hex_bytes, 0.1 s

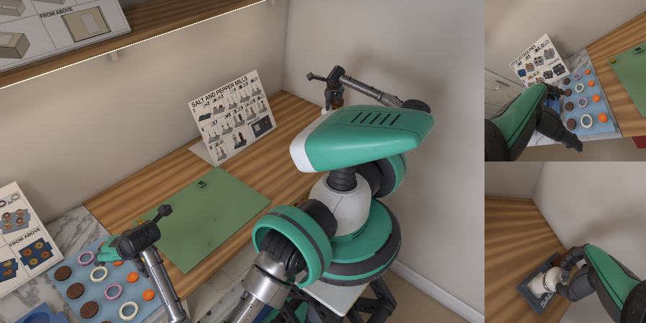R 389 852 1380, 1 100 -1, 31 0 95, 34, tips 14 22 124, 23 71 125, 6 71 126, -10 40 65, -22 40 58. L -296 798 521, 0 100 0, 88 0 -47, 96, tips 15 12 123, 21 -106 124, 4 -106 125, -13 -107 122, -28 -104 102. Base. Camera 1037, 0 65 76, 100 0 0

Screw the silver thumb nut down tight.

8047F98028018095B5A6680080080080080080080080080080080080080B7FE80E800800800800800800000800800800800800800800800800800800800800800800800800800
